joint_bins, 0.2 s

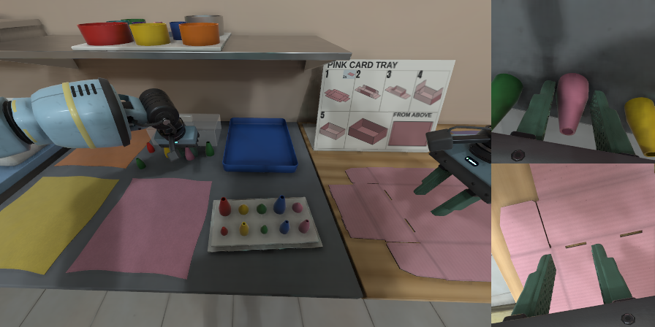R joints 146 75 -99 121 -77 99 -45, 412 -367 112, 1 1 -100, 100 1 1, 38. L joints 133 37 -108 89 -97 67 56, 644 213 22, 35 0 -94, -2 100 -1, 36. Torso joints 349. Base. Head 2 44. Camera 216 2 393, 72 2 -70, 3 -100 0

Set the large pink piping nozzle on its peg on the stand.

128 128 128 128 128 128 128 88 128 127 128 128 127 129 128 73 128 128 128 128 128 128
